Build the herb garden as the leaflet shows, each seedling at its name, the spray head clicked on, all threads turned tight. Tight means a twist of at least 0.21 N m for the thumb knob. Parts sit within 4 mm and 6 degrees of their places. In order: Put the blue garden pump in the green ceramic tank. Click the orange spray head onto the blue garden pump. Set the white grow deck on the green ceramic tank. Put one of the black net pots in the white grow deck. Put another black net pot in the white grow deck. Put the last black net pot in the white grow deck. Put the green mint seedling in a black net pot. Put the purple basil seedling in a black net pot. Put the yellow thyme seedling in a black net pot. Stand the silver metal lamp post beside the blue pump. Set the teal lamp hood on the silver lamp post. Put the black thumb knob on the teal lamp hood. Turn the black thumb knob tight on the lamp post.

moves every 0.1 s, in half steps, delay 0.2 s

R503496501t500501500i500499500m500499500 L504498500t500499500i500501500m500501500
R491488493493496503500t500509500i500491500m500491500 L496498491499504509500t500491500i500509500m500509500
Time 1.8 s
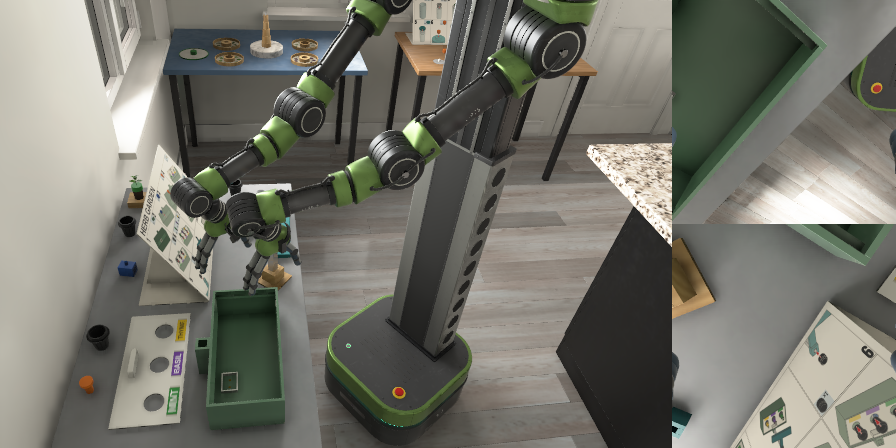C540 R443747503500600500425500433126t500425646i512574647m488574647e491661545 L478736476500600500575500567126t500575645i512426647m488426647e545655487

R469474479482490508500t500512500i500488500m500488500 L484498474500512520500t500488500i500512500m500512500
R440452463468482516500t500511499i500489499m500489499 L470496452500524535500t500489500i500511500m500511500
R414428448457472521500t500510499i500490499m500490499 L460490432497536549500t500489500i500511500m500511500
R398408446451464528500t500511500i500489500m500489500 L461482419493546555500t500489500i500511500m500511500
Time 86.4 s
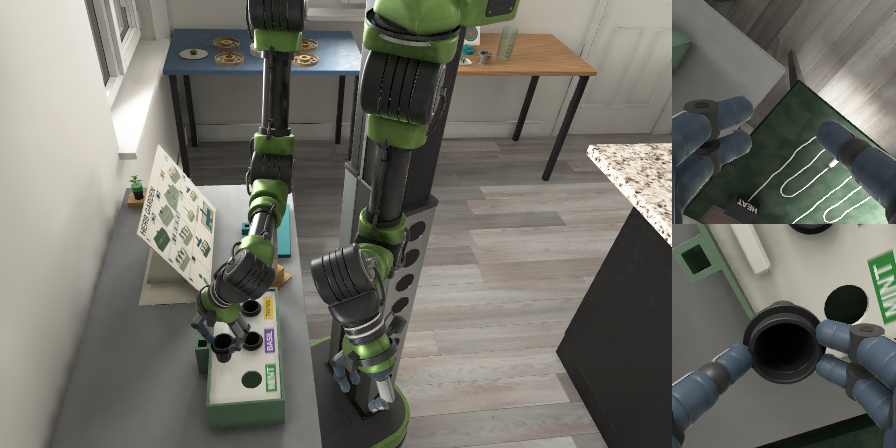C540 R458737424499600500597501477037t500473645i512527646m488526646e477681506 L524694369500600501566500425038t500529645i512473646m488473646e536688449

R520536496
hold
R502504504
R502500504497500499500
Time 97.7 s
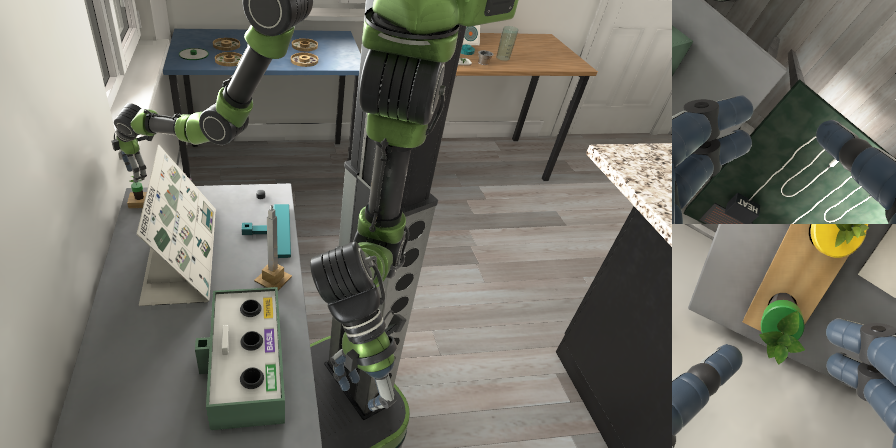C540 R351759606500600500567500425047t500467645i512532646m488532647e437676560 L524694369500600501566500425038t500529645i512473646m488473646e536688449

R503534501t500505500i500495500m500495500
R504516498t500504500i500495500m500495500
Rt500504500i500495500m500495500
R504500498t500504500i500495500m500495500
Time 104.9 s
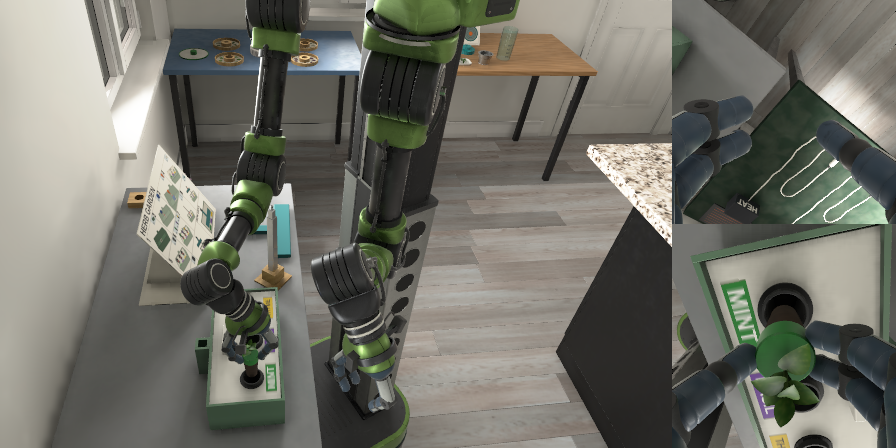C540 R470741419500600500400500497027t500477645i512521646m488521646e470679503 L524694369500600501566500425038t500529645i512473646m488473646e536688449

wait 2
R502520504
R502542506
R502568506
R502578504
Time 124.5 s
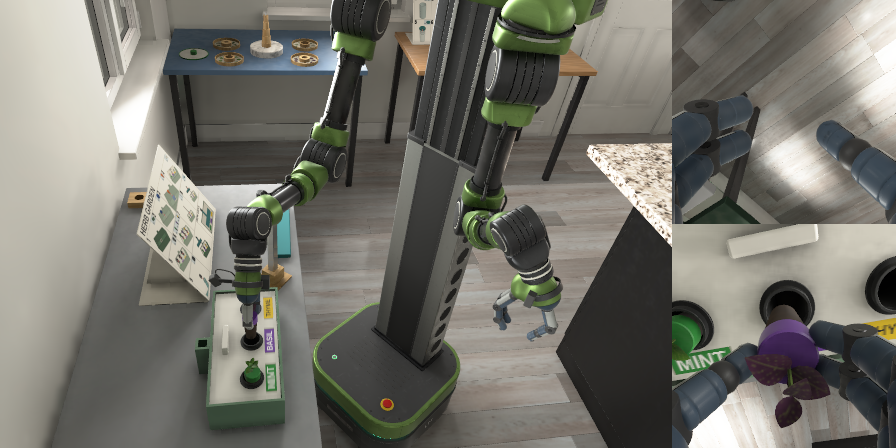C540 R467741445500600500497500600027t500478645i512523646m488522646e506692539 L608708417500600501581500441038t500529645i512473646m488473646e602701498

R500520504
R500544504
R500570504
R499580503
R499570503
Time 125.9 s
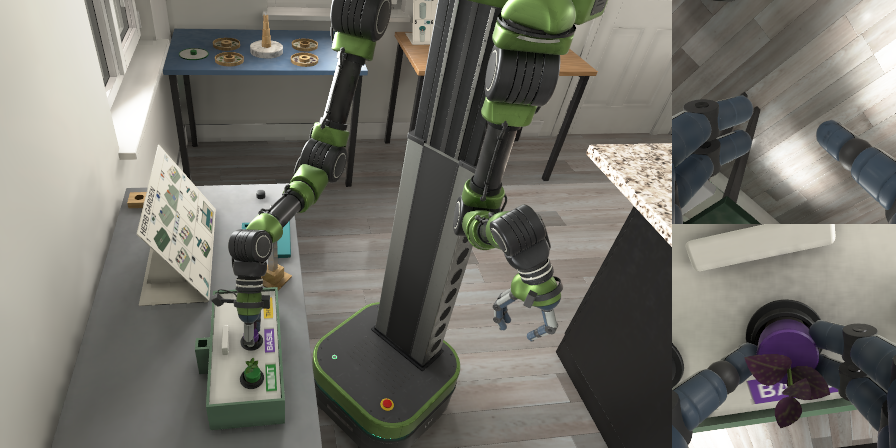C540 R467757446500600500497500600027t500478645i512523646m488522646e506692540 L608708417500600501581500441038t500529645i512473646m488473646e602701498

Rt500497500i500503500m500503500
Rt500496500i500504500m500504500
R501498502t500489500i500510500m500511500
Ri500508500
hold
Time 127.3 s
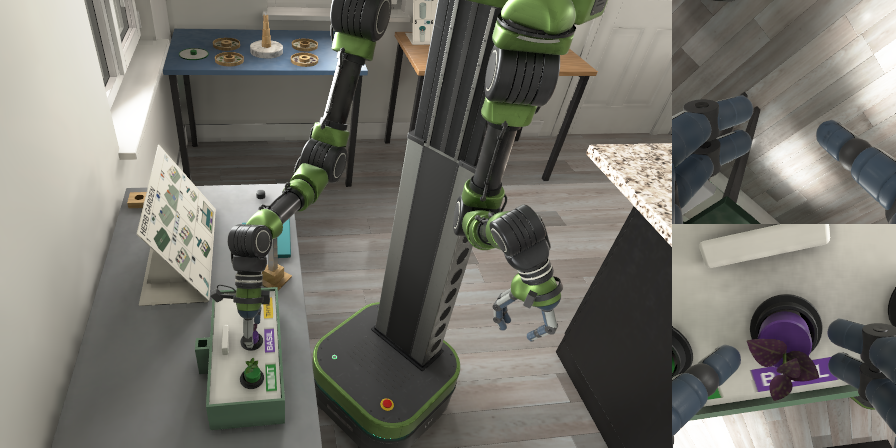C540 R467752445500600500497500600053t500465645i512534646m488535646e507692540 L608708417500600501581500441038t500529645i512473646m488473646e602701498

R451436634503536497500
R445454650502540495500
R443462655502542495500
R441466656503542497500
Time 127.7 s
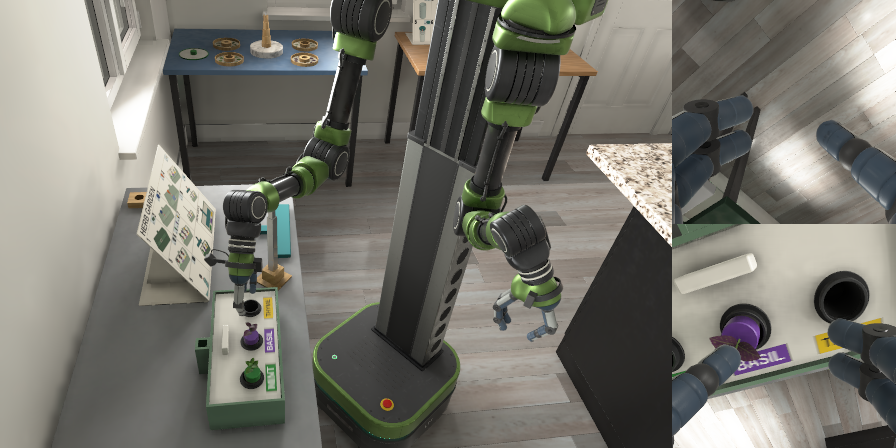C540 R461738460501600500511500599053t500465645i512534646m488535646e509696550 L608708417500600501581501441038t500529645i512473646m488473646e602701498

R441470656504542498500
R441474656504542498500
R441476656502542499500
R440480659502542499500
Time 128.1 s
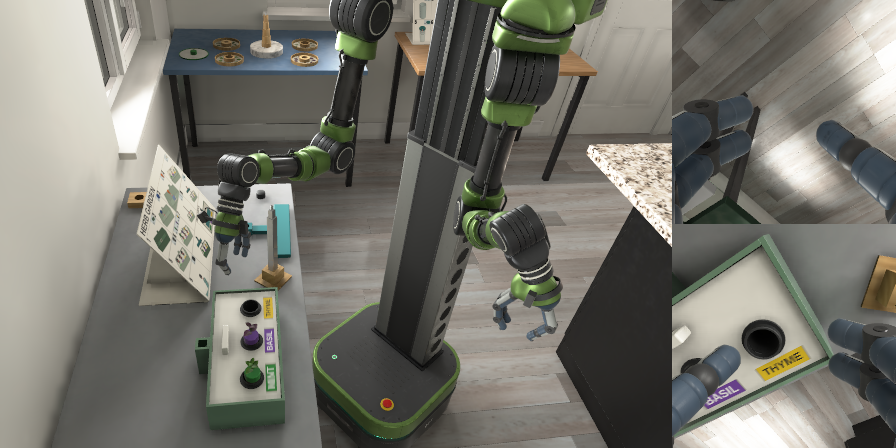C540 R452731486504600500534499594053t500465645i512534646m488535646e513699563 L608708417500600501581500441038t500529645i512473646m488473646e602701498

R440482659503540501500
R438488660505540502500
R437492658505540502500
R437496658505540502500
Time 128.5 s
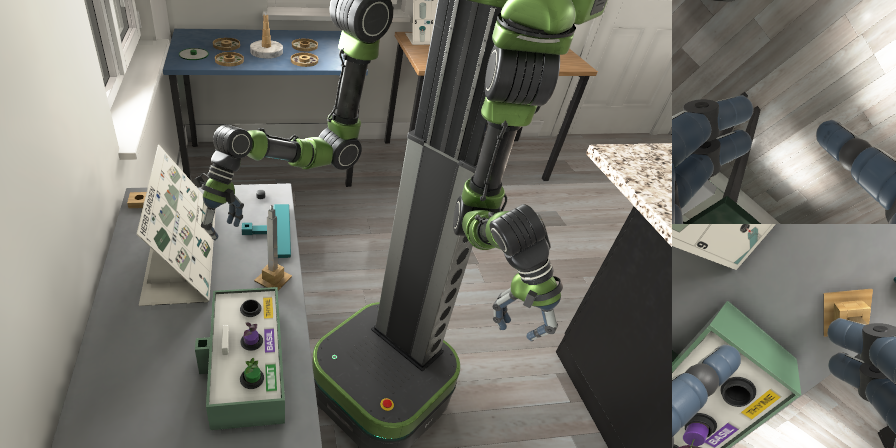C540 R441728512504600499556499583053t500465645i512534646m488535646e518700571 L608708417500600501581500441038t500529645i512473646m488473646e602701498

R437498658506540504500
R437500658506540504500
R437500658506542504500
R435502657504544505500
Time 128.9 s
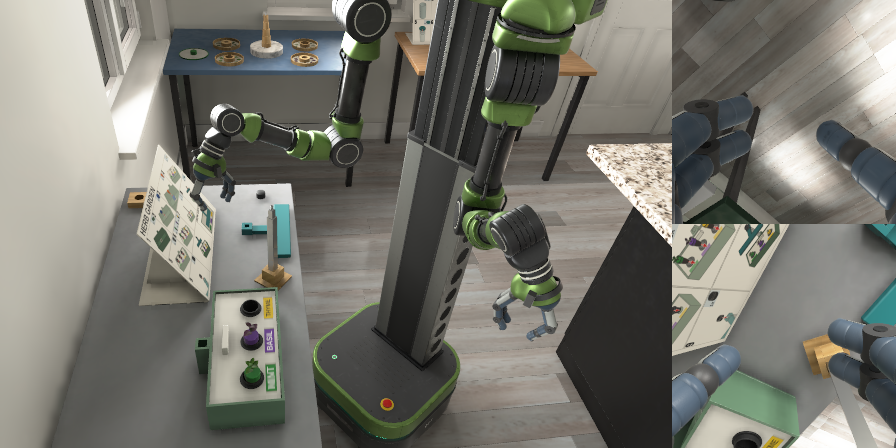C540 R431727538503600500574498568053t500465645i512534646m488535646e520701574 L608708417500600501581500441038t500529645i512473646m488473646e602701498

R435502657504544505500
R433504657502546506500
R433504657501548506500
R432506656499552507500
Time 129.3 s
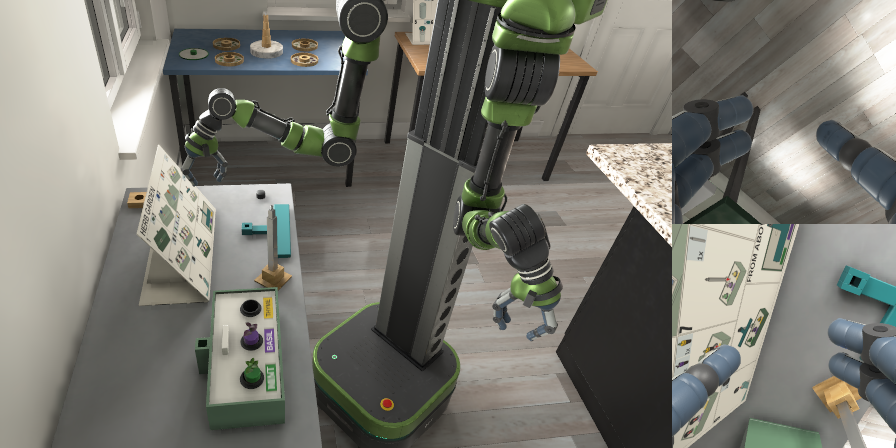C540 R420727564501600501588498547053t500465645i512534646m488535646e516700575 L608708417500600501581500441038t500529645i512473646m488473646e602701497

R426510652499552507500
R412522640498544505500
R398536622500534504500
R381556593499516503500
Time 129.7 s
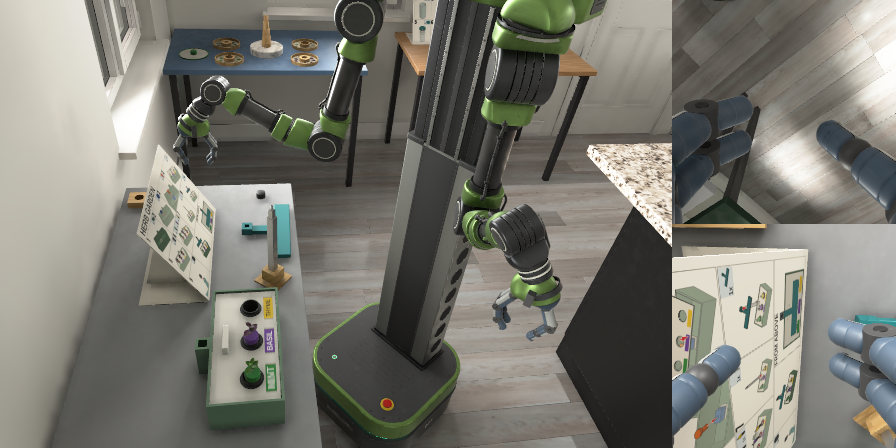C540 R409728590498600500598502520053t500465645i512534646m488535646e507699579 L608708417500600501581500441038t500529645i512473646m488473646e602701497

R370570562500500500500
R370580532501486497500
R377586512501478497500
R404582500502478499500
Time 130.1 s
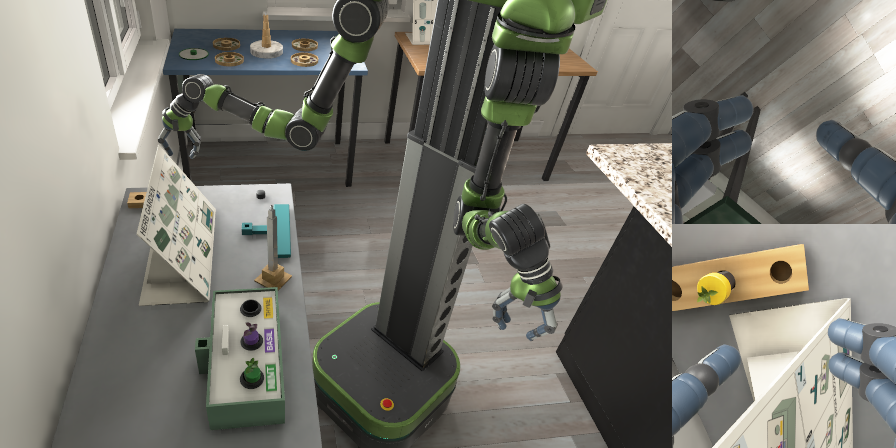C540 R390736607498600499600502507053t500465645i512534646m488535646e490694586 L608708417500600501581500441038t500529645i512473646m488473646e602701497

R436574497502484499500
R468550496
hold
R499506498
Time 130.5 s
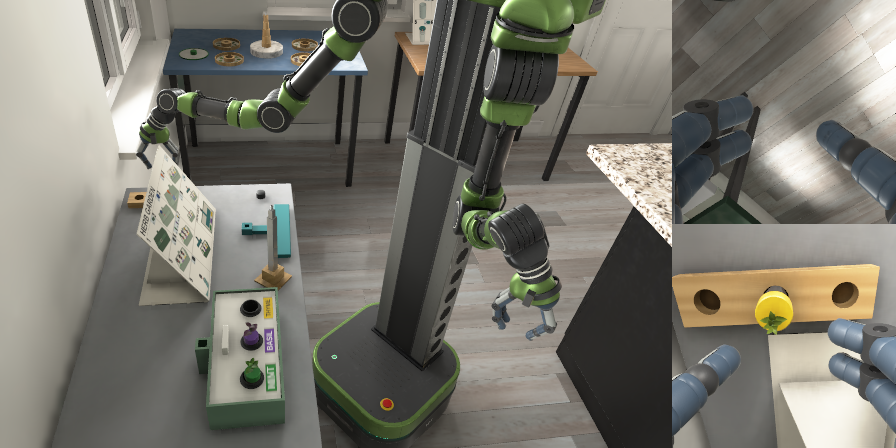C540 R372750609501600499598499519053t500465645i512534646m488535646e472683590 L607707417500600501581500441038t500529645i512473646m488473646e602701497

hold
hold
hold
hold
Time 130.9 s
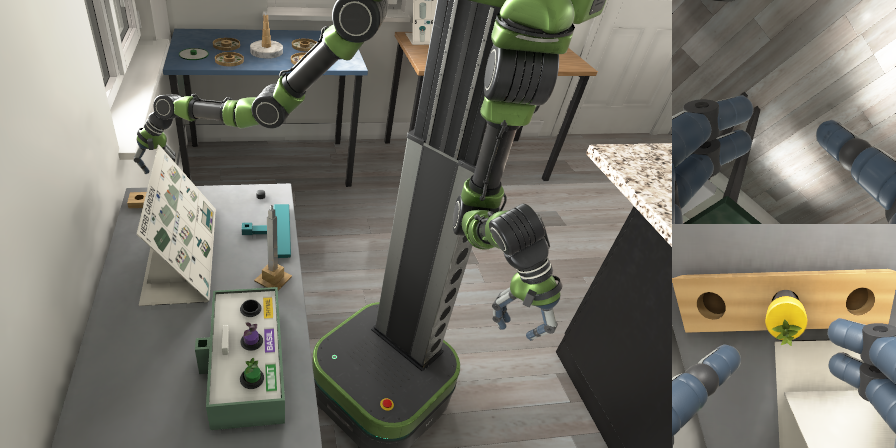C540 R370754609501600499598500520053t500465645i512534646m488535646e469681591 L608707417500600501581500441038t500529645i512473646m488473646e602701498

hold
R504498498
R506498498
hold
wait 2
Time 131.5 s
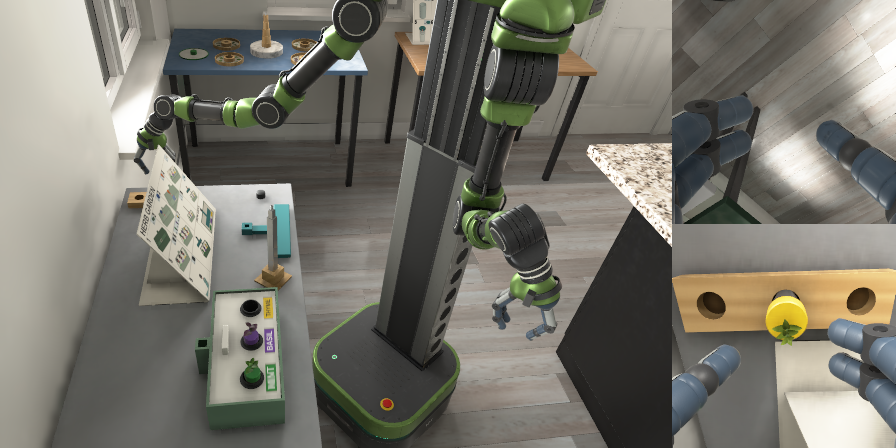C540 R370754609500600500598500520053t500465645i512534646m488535646e469681590 L608707417500600501581500441038t500529645i512473646m488473646e602701498

R502526499t500502500i500498500m500498500
R504554500501498502500t500505500i500496500m500495500
R504572500
R504568500t500504500i500496500m500495500
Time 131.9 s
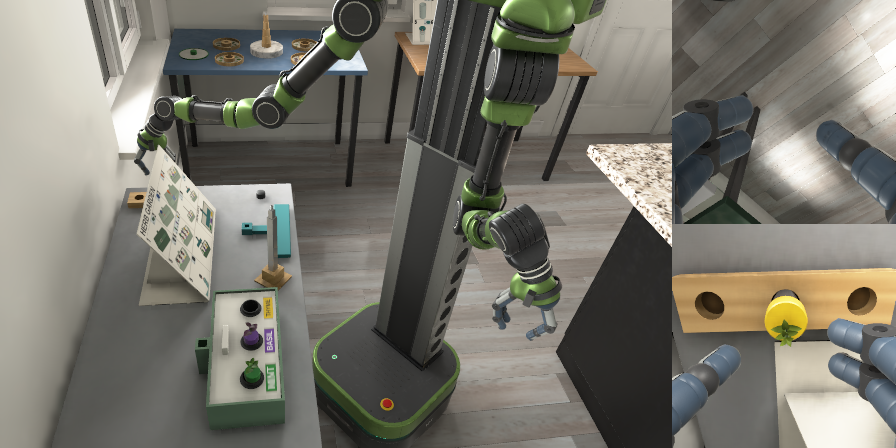C540 R370756608500600499598500520051t500465645i512534646m488534647e469681590 L608707417500600501581500441038t500529645i512473646m488473646e602701498

R503550501t500504500i500496500m500495500
R504532500t500504500i500496500m500495500
R503514501t500504500i500496500m500495500
Rt500504500i500496500m500495500
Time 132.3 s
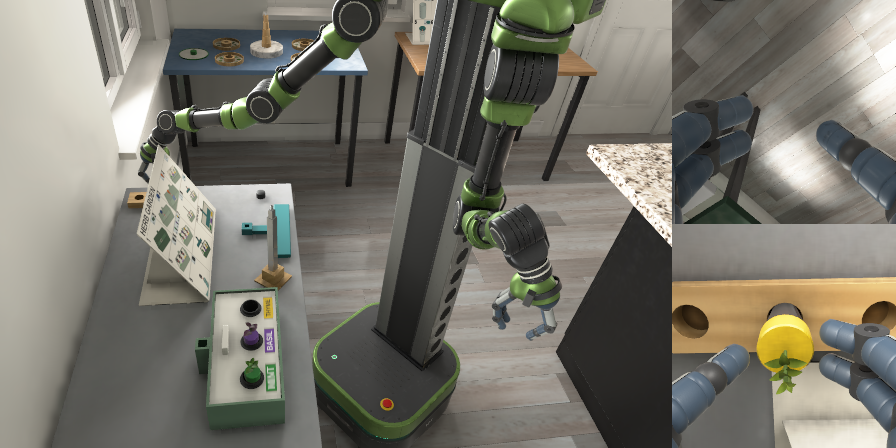C540 R371767608500600500598500521040t500471645i512529646m488528647e465678592 L607707417500600501581500441038t500529645i512473646m488473646e602701498

Rt500504500i500496500m500495500
Rt500504500i500496500m500495500
R502494499t500499500i500496500m500499500
R502490499i500496501
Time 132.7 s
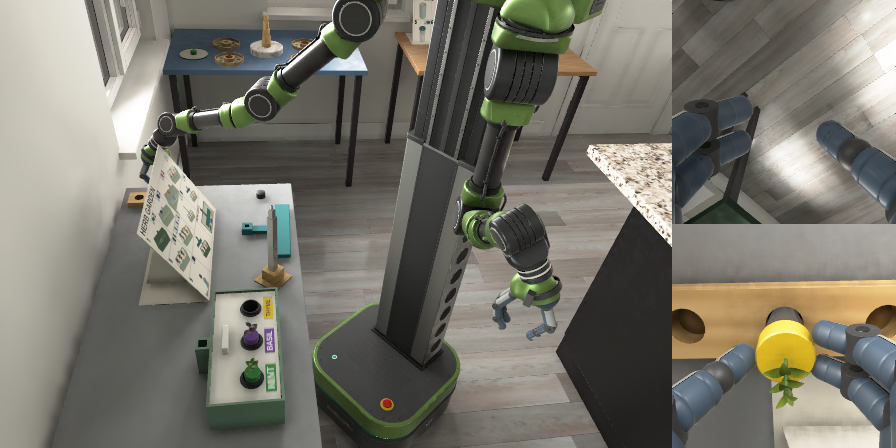C540 R371769609500600500598500521031t500475645i512524646m488523647e464676592 L608707417500600501581500441038t500529645i512473646m488473646e602701498

R502474499i500496500
R507456501t500502500i500500499m500498500
R527426508498492501500t500507499i500498499m500495499
R554402514494484502500t500508498i500497499
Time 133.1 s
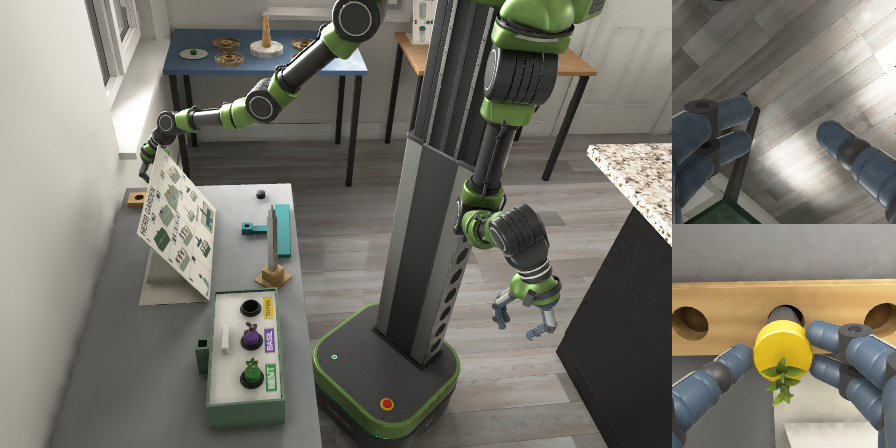C540 R371766609500600500598500521031t500474645i512521647m488522647e466678591 L607707417500600501581500441038t500529645i512473646m488473646e602701498

R587394521493474503500i500496499m500495498
R613396521492468501500t500507498i500494499m500493498
R630408509494464501500t500507498i500493498m500492498
R638416491498464501500t500508498
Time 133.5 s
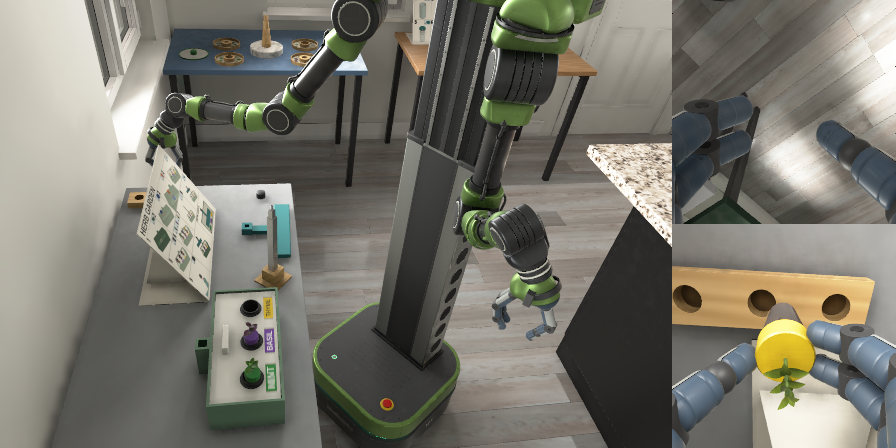C540 R382749611498600497595503532028t500476645i512522646m488522647e482689591 L608707417500600501581500441038t500529645i512473646m488473646e602701498

R635434455503466501500t500509497m500492497
R627452421506468499500i500493498
R615472392504468500500
R603486375503466501500
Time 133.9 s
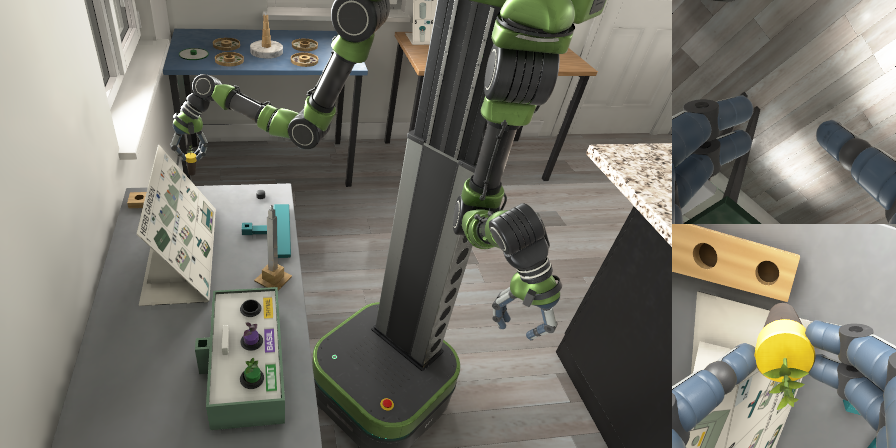C540 R402738608497600497587504548027t500476645i512521646m488521646e496695587 L608707418500600501581500441038t500529645i512473646m488473646e602701498

R591496363498464501500
R582502358496462500500
R575504355494462501500
R569504353494464501500
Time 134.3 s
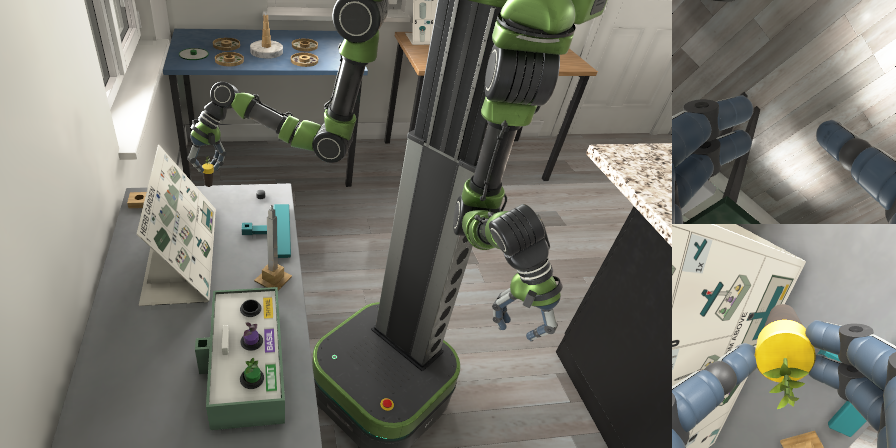C540 R420736584497600498574504567027t500477645i512521646m488521646e517700577 L608708417500600501581500441038t500529645i512473646m488473646e602701497

R566502350496466500500
R563502349497468497500
R562500347497470497500
R561498348497472497500
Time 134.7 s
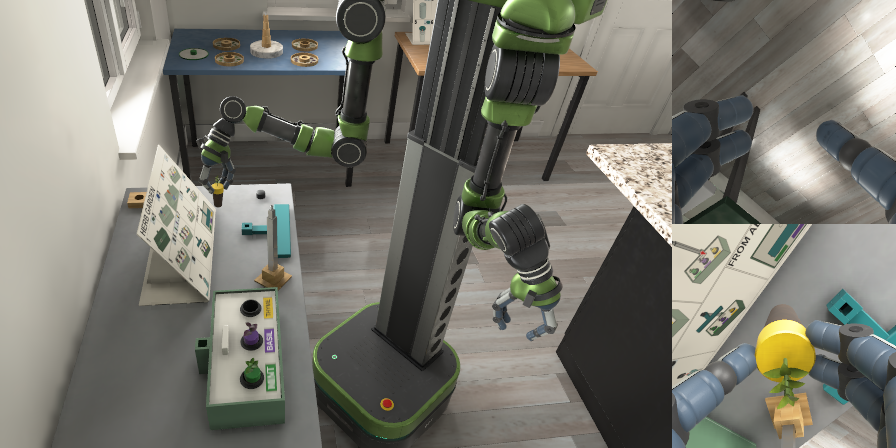C540 R430736562497600496561505579027t500477645i512521646m488521646e525701575 L608708417500600501581500441038t500529645i512473646m488473646e602701497

R560498346499474498500
R560496346499474498500
R560496346499474498500
R558496347499474498500
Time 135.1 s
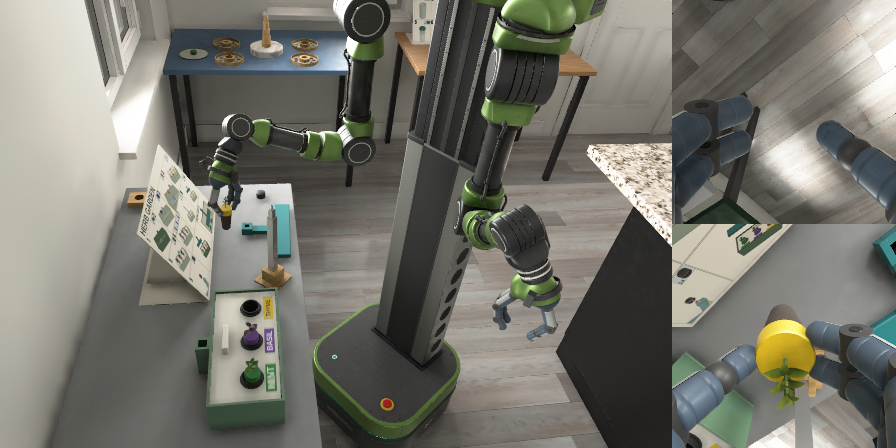C540 R440736536499600496548504588027t500477645i512521646m488521646e529701576 L608708417500600501581500441038t500529645i512473646m488473646e602701497

R558496347502474499500
R558496347502476499500
R559494344502476499500
R559496344500476500500
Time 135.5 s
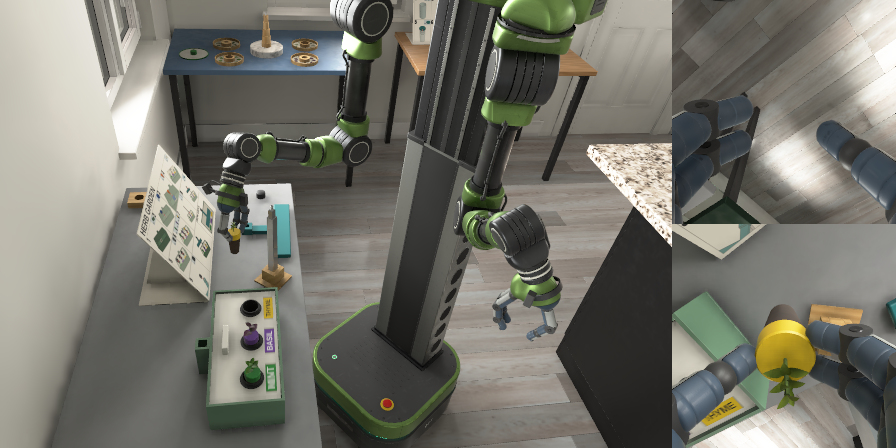C540 R449735510500600498534502594027t500477645i512521646m488521646e525701576 L608708417500600501581500441038t500529645i512473646m488473646e602701497

R559502344501476502500
R557512349501476502500
R545524383500482500500
R529534426500488500500
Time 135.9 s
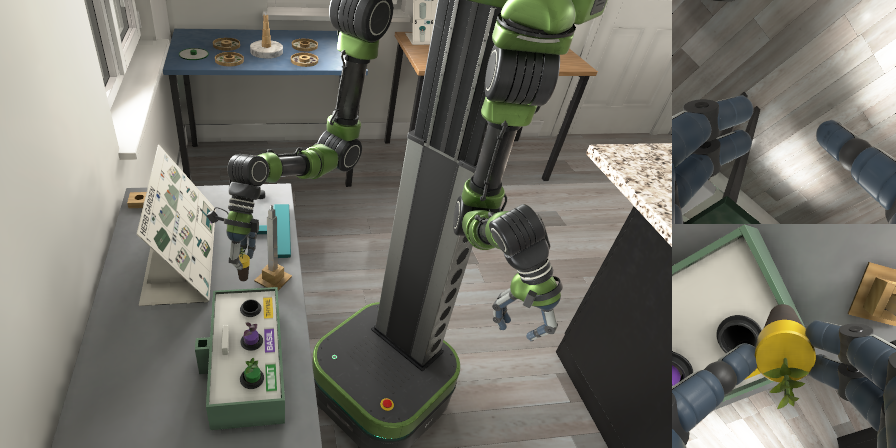C540 R459735484500600500521500598027t500477645i512521646m488521646e518700567 L608708417500600501581500441038t500529645i512473646m488473646e602701498

R514530468
hold
hold
R501500502497500499500
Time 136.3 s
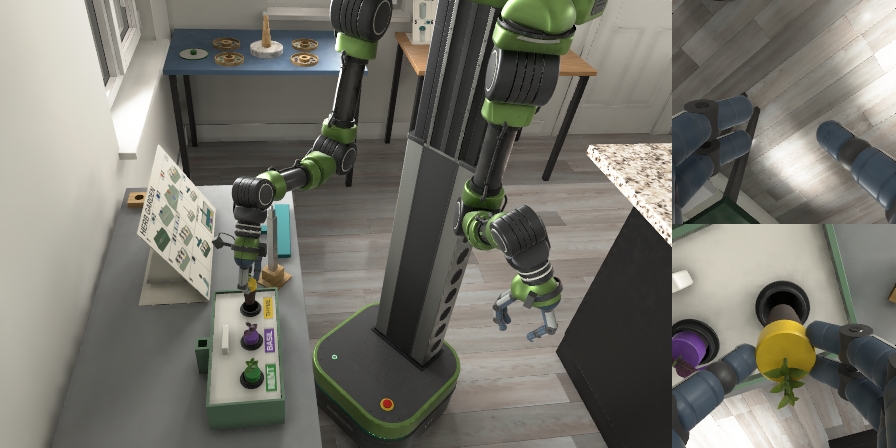C540 R463740471500600501514499599027t500477645i512521646m488521646e514699559 L608708417500600501581500441038t500529645i512473646m488473646e602701498

hold
hold
hold
hold
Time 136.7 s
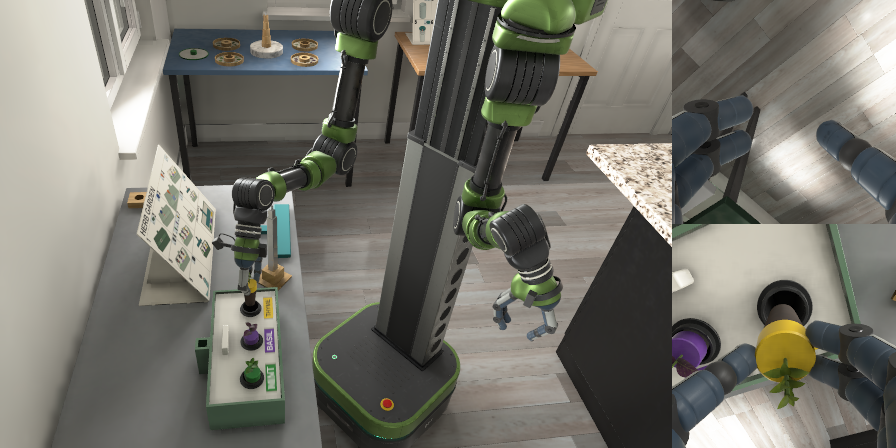C540 R463741471500600500514500599027t500477645i512521646m488521646e514699559 L608708417500600501581500441038t500529645i512473646m488473646e602701498

hold
R500500504
Rt500508498i500492497m500492498
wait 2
R501520502
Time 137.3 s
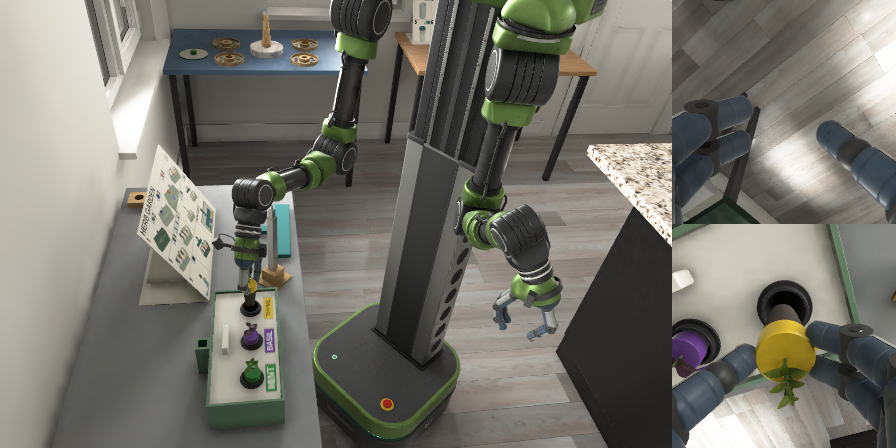C540 R463741471500600499514501599027t500477645i512521646m488521646e514699560 L608708417500600501581500441038t500529645i512473646m488473646e602701498

R501542502503500501500
R502568504
R502578504
R502570504
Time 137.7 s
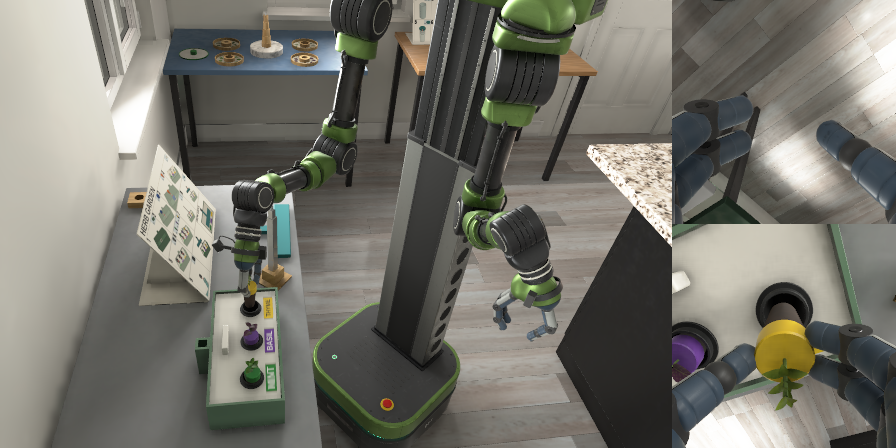C540 R463744471500600500514500599027t500476645i512521646m488521646e514699560 L608708417500600501581500441038t500529645i512473646m488473646e602701498

R501552502498500501500
R501528502
hold
hold
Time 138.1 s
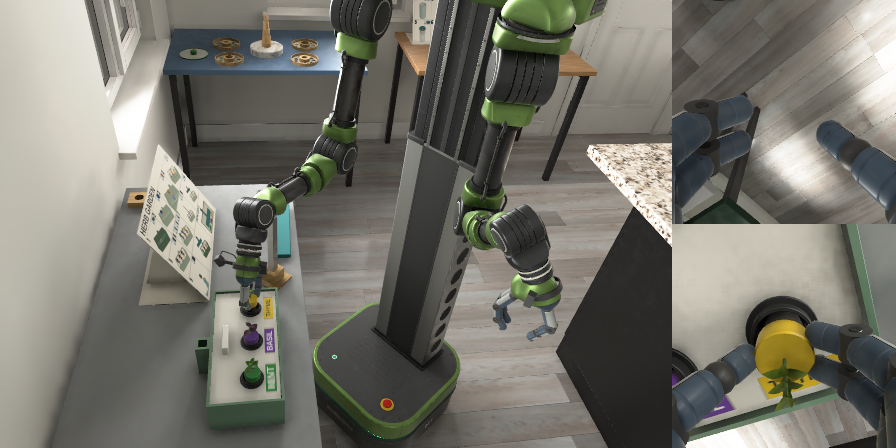C540 R463755472500600501514499599027t500476645i512521646m488521646e515699560 L608708417500600501581500441038t500529645i512473646m488473646e602701498

hold
Rt500507498i500494498m500494498
Rt500502500i500498500m500498500
Rt500499500i500501500m500501500
Rt500498500i500502500m500502500
Rt500497500i500503500m500503500
R501498502t500496500i500504500m500504500
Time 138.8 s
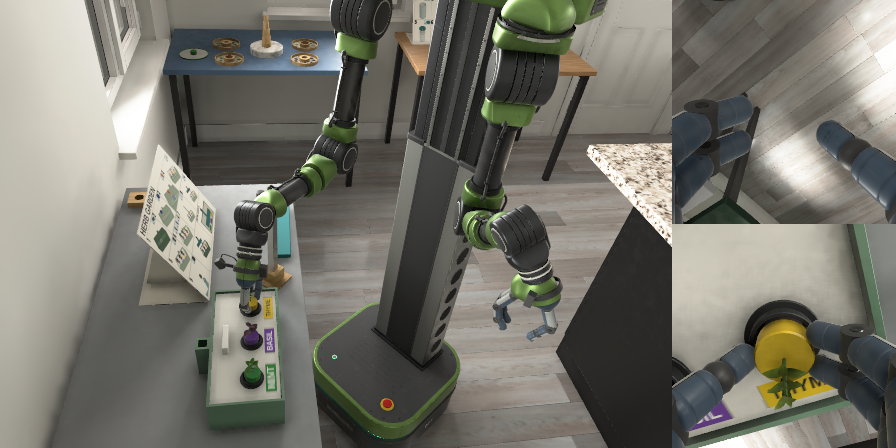C540 R463757472500600500514500599030t500475645i512522646m488522647e515699560 L608708417500600501581500441038t500529645i512473646m488473646e602701498

Rt500494500i500507500m500507500
Rt500496500m500506500
Rm500505500
Ri500502500
